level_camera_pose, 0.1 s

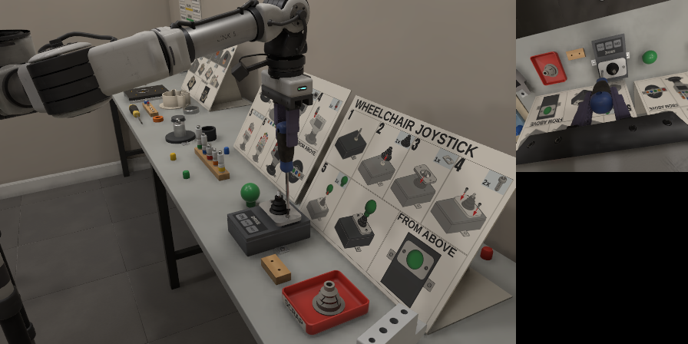R 43 303 785, 0 100 0, -44 0 90, 31. Base. Camera 541, -2 43 90, 100 4 0
R511576446500600500456500590031 B500500500

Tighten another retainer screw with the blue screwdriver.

R511576446500600500419500558022
